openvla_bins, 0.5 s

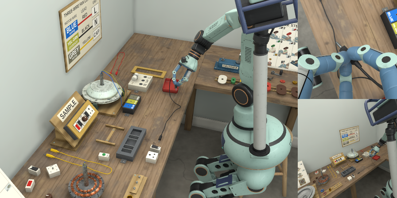R 143 -78 1758, -51 86 11, -45 -37 81, 0, tips 0 -4 143, 10 2 145, -9 2 145. Base. Camera 1894, 3 -82 -57

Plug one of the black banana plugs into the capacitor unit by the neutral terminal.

140 104 172 185 82 131 45 128 128 128 128 128 128 128 128 128 128 128 128
